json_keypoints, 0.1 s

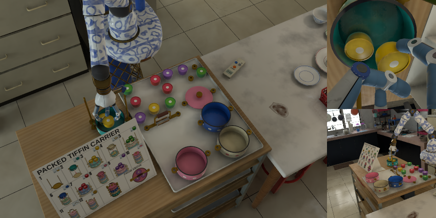R 457 -259 97, 20 -10 -97, 89 -40 23, 48, tips 0 29 102, 30 14 147, -31 15 147. Base. Camera 1308 -420 1419, -49 25 -84, 46 89 -1
{"arm": {"points": [432.1, -247.6, 214.3, 426.4, -245.8, 89.8, 486.8, -272.8, 105.1], "thumb": [0.0, 28.8, 102.1], "index": [29.7, 14.5, 147.0], "middle": [-30.5, 15.2, 147.1]}, "base": [0.0, 0.0, 0.000]}

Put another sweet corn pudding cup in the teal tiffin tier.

{"arm": {"points": [438.4, -247.9, 196.0, 439.3, -249.1, 73.1, 486.6, -270.2, 85.1], "thumb": [0.0, 28.7, 102.1], "index": [12.2, 13.1, 142.2], "middle": [-11.7, 13.2, 142.1]}}
